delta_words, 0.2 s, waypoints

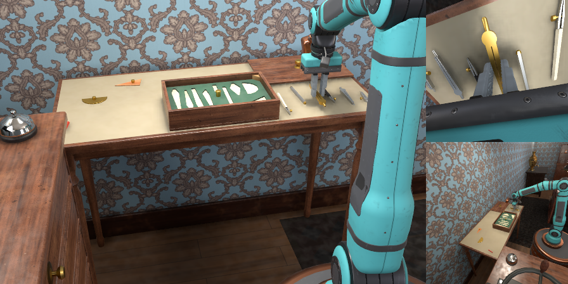R 310 653 1319, 0 100 0, -99 0 -13, 15. Camera 688, -1 53 85, 100 2 0

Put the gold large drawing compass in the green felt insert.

R left 12 up 38 near 1 ccw 6 close 6
